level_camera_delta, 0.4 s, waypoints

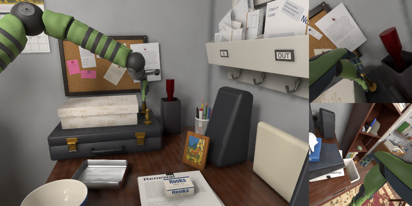R -271 98 36, 0 100 0, 81 0 -58, 118, tips 15 -28 141, 23 110 144, 6 110 144. L -57 219 993, 0 93 36, -1 36 -93, 47, tips 15 -10 146, 23 -72 144, 6 -72 144. Camera 409, -1 25 97, 100 2 0

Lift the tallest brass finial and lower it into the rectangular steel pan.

R500500499500500500500 L500552501500500500501t500501500i500500500m500500500
